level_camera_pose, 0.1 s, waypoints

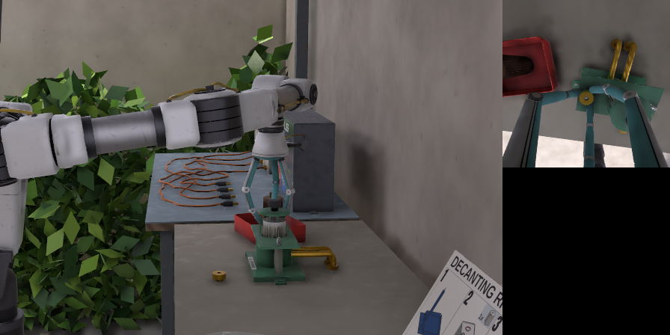R 45 434 1703, 0 100 0, -25 0 -97, 28, tips 0 -20 199, 20 2 200, -12 17 199. Camera 1377, 0 18 98, 100 0 0
R511609676500600500475500403028t500500500i500500500m500500500

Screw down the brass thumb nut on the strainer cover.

R511609676500600500475500403037t500495501i505508500m491500500
